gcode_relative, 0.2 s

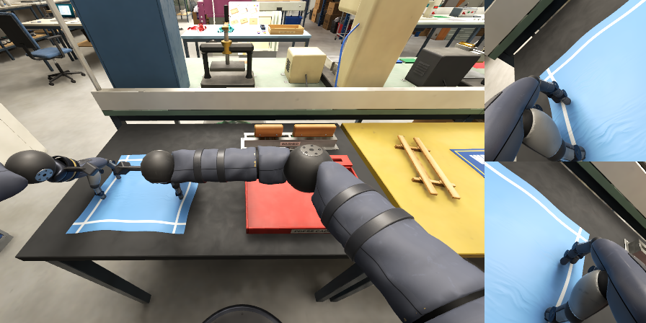R 510 192 15, 1 0 -100, 100 -2 1, 74, tips 15 1 124, 24 83 125, 6 97 125, -10 40 66, -21 39 59. L 510 437 15, 2 0 -100, -100 2 -2, 72, tips 14 -1 125, 24 -80 126, 6 -95 125, -10 -40 65, -21 -39 59. Base. Head 0 45. Camera 129 -1 496, 71 0 -70, 0 -100 0

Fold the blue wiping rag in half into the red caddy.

T1 G91 G1 X0.0 Y0.0 Z0.0 A0.0 B0.0 C0.0 S42.3
T1 M100 (thumb) 0.9 12.9 -0.8
T1 M100 (index) -1.1 -5.4 -0.2
T1 M100 (middle) 0.0 -6.1 -0.1
T1 M100 (ring) 0.0 0.0 -2.0
T1 M100 (little) 1.0 0.0 -2.0
T2 G91 G1 X0.0 Y0.0 Z0.0 A0.0 B0.0 C0.0 S42.6
T2 M100 (thumb) 0.8 -12.3 -1.0
T2 M100 (index) -1.2 5.8 -1.1
T2 M100 (middle) 0.0 5.8 -1.0
T2 M100 (ring) 0.0 0.0 -1.0
T2 M100 (little) 0.2 0.8 -1.5
M100 (base) -0.1 0.0 0.0
